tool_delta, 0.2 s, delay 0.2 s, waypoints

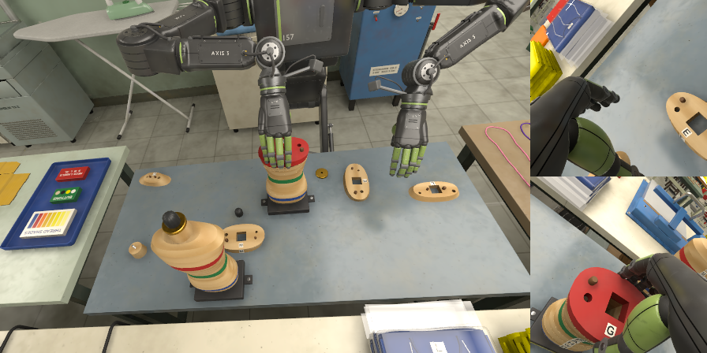R -8 494 473, -1 100 -3, 2 -2 -100, 84, tips 15 -1 124, 22 98 126, 4 99 125, -12 97 122, -28 95 107. L 297 593 501, 1 100 0, 24 0 97, 96, tips 15 10 124, 21 -101 126, 3 -104 125, -13 -105 122, -28 -103 103. Base. Camera 738, -9 78 61, 99 11 0

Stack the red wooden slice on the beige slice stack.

R498498511501500500486t502539497i498480502m500488500r500496500l500499500 L500499500500500500499t500500500i500498499m500500500r500500500l500500500 B500500500
